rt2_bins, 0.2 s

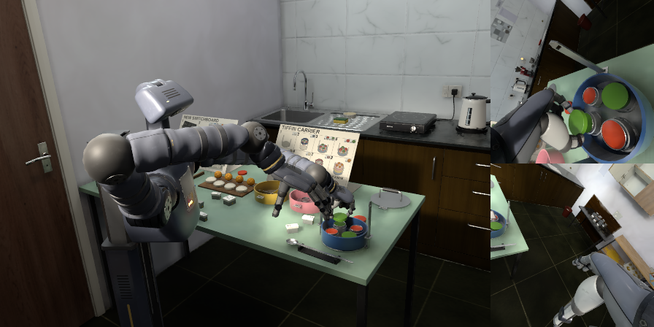R 462 -270 323, 0 0 -100, 100 0 0, 96, tips 15 -12 123, 21 106 124, 4 106 125, -13 107 122, -28 104 102. L 619 184 82, -7 34 -94, -98 -21 0, 30, tips 15 -15 124, 15 -75 125, 6 -45 63, -10 -42 56, -22 -41 51. Base. Camera 440 -1147 764, -11 94 -33, 99 9 -7

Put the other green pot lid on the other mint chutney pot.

0 128 128 128 128 128 128 0 128 128 128 128 128 128 128 128 128 128 128 128 128 128 128 128 129 117 128 128 128 217 128 128 128 128 128 128 128 128 128 128 128 128 128 128 128 128 128 128
